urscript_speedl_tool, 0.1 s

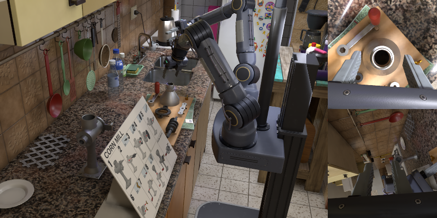R 40 509 1806, -74 16 -65, 21 98 0, 28. L 55 685 1702, -22 90 36, 87 2 49, 65. Base. Camera 853, 1 46 89, 100 -3 0

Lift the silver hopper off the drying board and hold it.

speedl(in_tool([0.000, 0.000, 0.000, 0.00, 0.00, 0.00]), a=5) # right
rq_move(190) # right
speedl(in_tool([-0.015, -0.006, 0.015, 0.00, 0.00, 0.00]), a=5) # left
rq_move(104) # left
set_base([0.000, 0.000, 0.00])
